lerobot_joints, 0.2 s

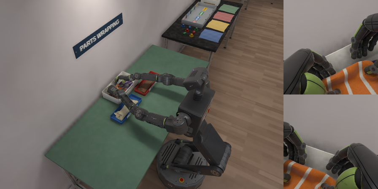R joints 73 4 -65 20 106 -18 -20, 797 -57 51, 37 49 -79, 89 5 45, 27, tips 15 26 124, 21 68 126, 4 68 125, -12 68 122, -28 70 109. L joints 70 1 -56 30 43 -24 29, 786 23 45, 38 -34 -86, -91 4 -41, 28, tips 15 -26 124, 21 -68 125, 4 -68 125, -12 -68 121, -28 -70 109. Torso joints 348. Base. Camera -171 995 1407, 38 -57 -73, -84 -54 -1
{"right_j1.pos": 73.4, "right_j2.pos": 3.9, "right_j3.pos": -65.1, "right_j4.pos": 19.6, "right_j5.pos": 105.8, "right_j6.pos": -17.7, "right_j7.pos": -19.9, "right_grip.pos": 28, "right_thumb_x.pos": 15.2, "right_thumb_y.pos": 25.9, "right_thumb_z.pos": 124.4, "right_index_x.pos": 20.6, "right_index_y.pos": 68.4, "right_index_z.pos": 125.5, "right_middle_x.pos": 4.3, "right_middle_y.pos": 68.0, "right_middle_z.pos": 125.1, "right_ring_x.pos": -12.4, "right_ring_y.pos": 68.0, "right_ring_z.pos": 121.7, "right_little_x.pos": -27.7, "right_little_y.pos": 70.5, "right_little_z.pos": 108.8, "left_j1.pos": 70.3, "left_j2.pos": 1.5, "left_j3.pos": -56.5, "left_j4.pos": 30.4, "left_j5.pos": 43.2, "left_j6.pos": -24.4, "left_j7.pos": 29.0, "left_grip.pos": 29, "left_thumb_x.pos": 15.1, "left_thumb_y.pos": -25.5, "left_thumb_z.pos": 124.4, "left_index_x.pos": 21.3, "left_index_y.pos": -68.0, "left_index_z.pos": 125.2, "left_middle_x.pos": 3.8, "left_middle_y.pos": -68.1, "left_middle_z.pos": 125.3, "left_ring_x.pos": -12.5, "left_ring_y.pos": -68.4, "left_ring_z.pos": 121.4, "left_little_x.pos": -27.7, "left_little_y.pos": -70.2, "left_little_z.pos": 109.5, "t1.pos": 348.3, "forward.pos": 0.0, "left.pos": 0.0, "turn_left.pos": 0.0}

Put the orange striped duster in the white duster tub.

{"right_j1.pos": 73.1, "right_j2.pos": 3.8, "right_j3.pos": -63.9, "right_j4.pos": 19.3, "right_j5.pos": 106.4, "right_j6.pos": -17.4, "right_j7.pos": -21.9, "right_grip.pos": 29, "right_thumb_x.pos": 15.1, "right_thumb_y.pos": 25.9, "right_thumb_z.pos": 124.4, "right_index_x.pos": 20.6, "right_index_y.pos": 68.3, "right_index_z.pos": 125.6, "right_middle_x.pos": 4.3, "right_middle_y.pos": 68.8, "right_middle_z.pos": 125.2, "right_ring_x.pos": -12.3, "right_ring_y.pos": 67.5, "right_ring_z.pos": 121.3, "right_little_x.pos": -27.7, "right_little_y.pos": 70.6, "right_little_z.pos": 108.8, "left_j1.pos": 70.6, "left_j2.pos": 0.9, "left_j3.pos": -56.4, "left_j4.pos": 29.1, "left_j5.pos": 43.8, "left_j6.pos": -23.5, "left_j7.pos": 28.0, "left_grip.pos": 29, "left_thumb_x.pos": 15.1, "left_thumb_y.pos": -25.7, "left_thumb_z.pos": 124.4, "left_index_x.pos": 21.3, "left_index_y.pos": -67.9, "left_index_z.pos": 125.2, "left_middle_x.pos": 3.9, "left_middle_y.pos": -68.0, "left_middle_z.pos": 125.3, "left_ring_x.pos": -12.5, "left_ring_y.pos": -68.5, "left_ring_z.pos": 121.4, "left_little_x.pos": -27.6, "left_little_y.pos": -70.3, "left_little_z.pos": 109.4, "t1.pos": 348.3, "forward.pos": 0.0, "left.pos": 0.0, "turn_left.pos": 0.0}
